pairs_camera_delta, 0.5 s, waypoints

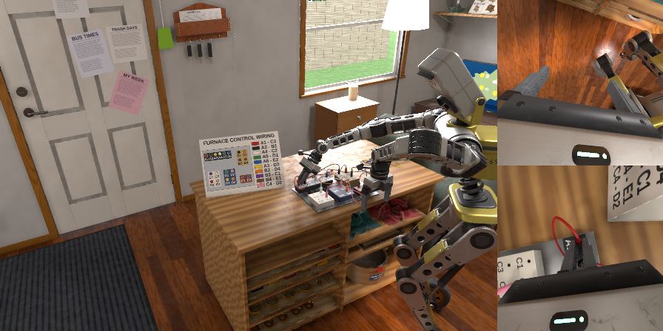R 265 83 1877, -49 85 18, -39 -40 83, 11. L 509 149 1468, 5 89 45, 88 -25 40, 110. Base. Camera 990, -5 -89 -45

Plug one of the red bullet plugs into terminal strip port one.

R: rotation rx=-0.2 ry=-0.4 rz=-0.4 grip=+15 | L: position x=-1 y=-1 z=+1 | base forward=+0 left=+0 turn_left=+0.0
